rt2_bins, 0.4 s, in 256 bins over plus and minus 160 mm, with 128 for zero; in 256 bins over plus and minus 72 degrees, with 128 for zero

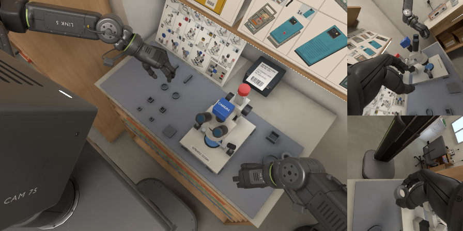R 357 -198 168, 27 -2 -96, -70 69 -20, 30, tips 13 16 104, 20 60 105, 5 59 105, -8 35 48, -18 34 43. L 402 189 270, 10 -24 -97, -37 89 -26, 38, tips 13 -14 104, 19 -65 105, 5 -65 105, -9 -34 55, -18 -33 50. Base. Camera 144 -141 883, 28 32 -91, 68 -73 -5

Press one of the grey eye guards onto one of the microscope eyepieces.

0 125 167 189 119 112 147 206 128 128 128 128 128 128 128 128 128 128 128 128 128 129 127 128 128 128 128 128 128 132 128 128 128 128 128 128 128 128 128 128 128 128 128 128 128 128 128 128
